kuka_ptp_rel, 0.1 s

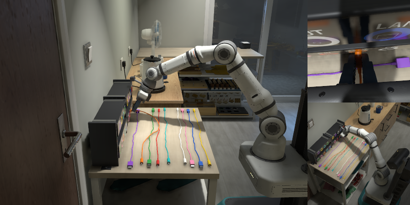R joints 22 32 85 16 37 -29, 717 -224 59, 49 -2 -87, -5 -100 0, 11. Torso joints 275. Base. Camera 637 1154 624, -2 -93 -36, -100 2 -1

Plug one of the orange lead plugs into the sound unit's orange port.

GRIP(25.6)
